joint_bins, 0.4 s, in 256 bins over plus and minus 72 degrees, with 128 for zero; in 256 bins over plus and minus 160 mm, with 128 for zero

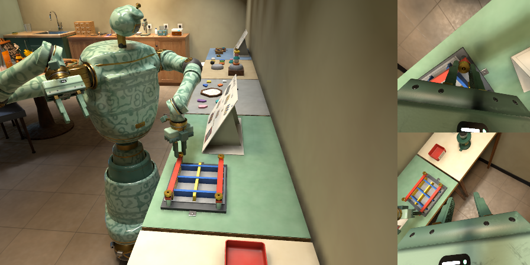R joints 108 89 -66 124 -131 103 8, 460 -431 333, 64 -8 -76, -12 -99 0, 46. L joints 105 -10 -113 59 -98 86 -152, 528 -77 68, 0 0 -100, 21 98 0, 25. Torso joints 283. Base. Camera 1242 -743 652, -60 66 -45, 74 67 -2

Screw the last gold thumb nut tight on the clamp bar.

128 128 128 128 128 128 128 106 128 128 128 128 128 128 139 93 128 128 128 128
